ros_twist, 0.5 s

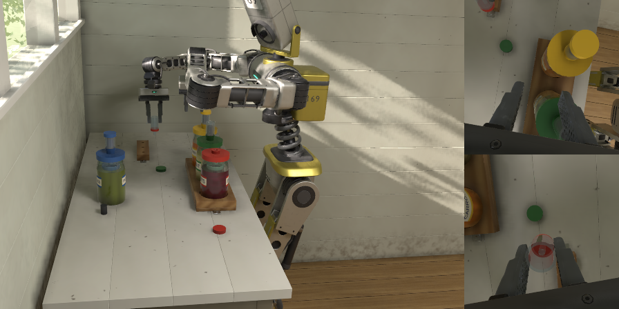R 448 -215 189, -3 25 -97, 99 12 0, 30. L 316 -56 282, -2 -39 -92, -100 5 0, 44. Base. Camera 518 1670 750, -19 -92 -34, -98 18 5

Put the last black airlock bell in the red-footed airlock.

right_twist: {linear: {x: -0.083, y: 0.196, z: 0.087}, angular: {x: 0.00, y: 0.00, z: 0.00}}
right_gripper: {position: 0.000}
left_twist: {linear: {x: 0.127, y: 0.183, z: -0.059}, angular: {x: -0.26, y: -0.01, z: 0.33}}
left_gripper: {position: 0.044}
cmd_vel: {linear: {x: 0.000, y: 0.000}, angular: {z: 0.000}}
